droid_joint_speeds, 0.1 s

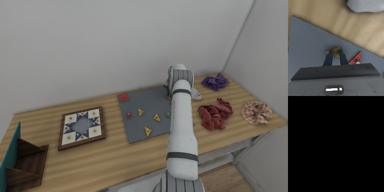R joints 25 69 53 0 58 35, 713 -304 828, 0 0 -100, -86 -51 0, 22. Torso joints 541. Base. Camera 3 126 1577, 70 -21 -68, -29 -96 0

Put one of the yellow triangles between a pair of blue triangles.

[0.00, 0.01, -0.02, 0.00, 0.01, 0.00, 1.00, 0.000, 0.000, 0.000, 0.00]
